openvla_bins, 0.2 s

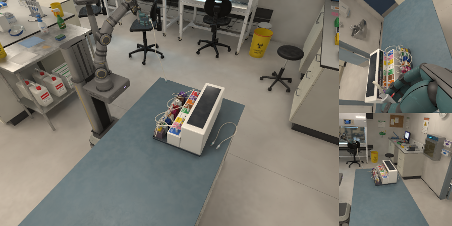R -133 -624 1383, 95 29 -14, -30 95 -5, 8, tips 14 28 104, 20 49 106, 6 49 105. Base. Camera 1977, -1 -69 -72

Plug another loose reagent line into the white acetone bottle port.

128 128 128 128 128 128 0 128 128 128 128 128 128 128 128 128 97 103 128
